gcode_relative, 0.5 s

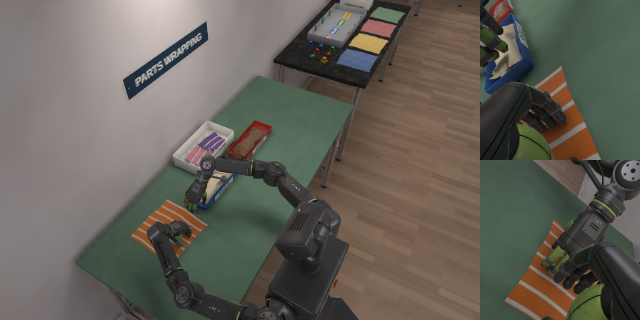R 587 -119 118, 0 -1 -100, 3 100 -1, 43, tips 15 18 124, 21 76 125, 4 76 125, -13 76 122, -28 78 109. L 592 12 18, 0 0 -100, 3 100 0, 44, tips 15 -17 124, 21 -76 125, 4 -76 125, -13 -77 122, -28 -78 110. Base. Camera -75 551 1407, 37 -57 -73, -84 -53 -1

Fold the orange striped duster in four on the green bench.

T1 G91 G1 X0.0 Y0.0 Z0.0 A0.0 B0.0 C0.0 S43.1
T2 G91 G1 X0.0 Y-0.6 Z-4.1 A0.0 B0.0 C0.0 S43.8
